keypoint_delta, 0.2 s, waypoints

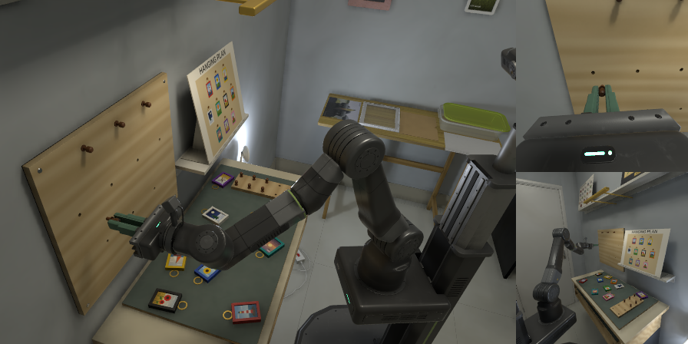R -270 575 583, -94 6 33, 33 -6 94, 11. Base. Camera 953, 3 59 81, 100 -6 0

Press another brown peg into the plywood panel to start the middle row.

R478499491501485506493488485 B500500500
